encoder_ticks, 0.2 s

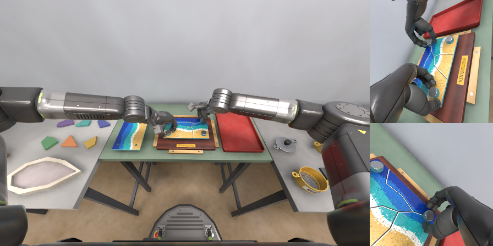R joints 86 35 -93 103 51 -67 66, 530 -90 66, 0 0 -100, 98 19 0, 31, tips 15 24 124, 23 70 125, 6 70 126, -10 40 66, -21 39 60. L joints 105 41 -117 115 67 -38 39, 446 79 66, 0 1 -100, -68 73 1, 31, tips 15 -24 125, 23 -70 125, 7 -70 126, -10 -41 65, -21 -40 59. Torso joints 301. Base. Head 0 46. Camera 89 0 530, 67 0 -75, 0 -100 0
3027,2450,991,3219,2623,1289,2797,31,15,24,124,23,70,125,6,70,126,-10,40,66,-21,39,60,3240,2516,719,3354,2814,1616,2490,31,15,-24,125,23,-70,125,7,-70,126,-10,-41,65,-21,-40,59,301,0,0,2048,2048,2573

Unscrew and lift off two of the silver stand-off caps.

3020,2401,1003,3211,2580,1146,2982,31,15,24,124,23,70,125,6,71,126,-10,41,66,-21,39,60,3241,2520,716,3288,3091,1678,2078,31,15,-24,124,23,-70,125,7,-70,126,-10,-40,66,-21,-39,59,300,0,0,2048,2048,2573
